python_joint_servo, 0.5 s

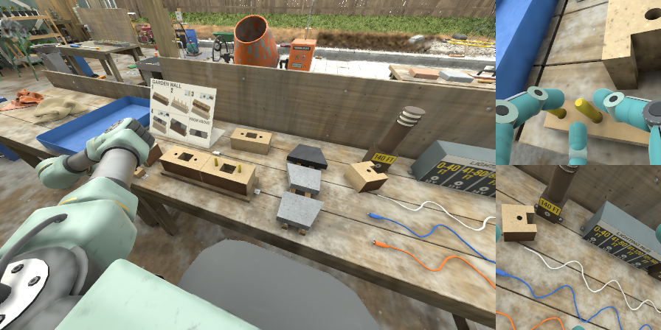R joints 114 80 -80 119 -130 92 -77, 505 -419 1186, 79 0 -62, 0 -100 0, 142, tips 0 -82 147, 71 41 147, -71 41 147. L joints 84 35 116 85 125 96 130, 390 781 878, 74 42 -52, 50 -87 0, 31, tips 0 24 147, 20 -12 147, -20 -12 147. Torso joints 330. Base. Head 21 44. Camera 101 29 1367, 66 25 -70, 35 -94 0
right.servo_j([1.998, 1.393, -1.399, 2.077, -2.275, 1.612, -1.351])
right.gripper.move(0.142)
right.move_thumb(0.000, -0.082, 0.147)
right.move_index(0.071, 0.041, 0.147)
right.move_middle(-0.071, 0.041, 0.147)
left.servo_j([1.462, 0.607, 2.022, 1.487, 2.174, 1.681, 2.275])
left.gripper.move(0.031)
left.move_thumb(0.000, 0.024, 0.147)
left.move_index(0.020, -0.012, 0.147)
left.move_middle(-0.020, -0.012, 0.147)
torso.move(0.330)
base.move(0.000, 0.000, 0.000)
head.move(0.362, 0.776)

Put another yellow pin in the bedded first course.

left.servo_j([1.432, 0.615, 2.062, 1.447, 2.211, 1.638, 2.279])
left.move_index(0.020, -0.012, 0.146)
